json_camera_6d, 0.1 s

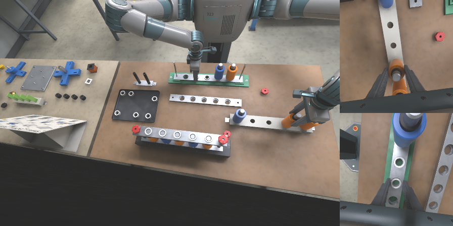R 156 -221 951, 16 39 91, -16 92 -37, 38. L 554 24 711, 16 38 91, 16 -92 35, 47. Base. Camera 844, -16 -38 -91
{"right": {"position": [0.156, -0.221, 0.951], "rotation": [0.974, 0.085, -0.210, -0.158, 0.917, -0.365], "gripper": 0.038}, "left": {"position": [0.554, 0.024, 0.711], "rotation": [-0.974, -0.087, 0.211, 0.159, -0.921, 0.355], "gripper": 0.047}, "base": [0.000, 0.000, 0.000]}

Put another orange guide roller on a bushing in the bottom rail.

{"right": {"position": [0.155, -0.223, 0.949], "rotation": [0.974, 0.085, -0.209, -0.158, 0.917, -0.366], "gripper": 0.046}, "left": {"position": [0.554, 0.025, 0.712], "rotation": [-0.974, -0.087, 0.209, 0.159, -0.920, 0.359], "gripper": 0.037}, "base": [0.000, 0.000, 0.000]}
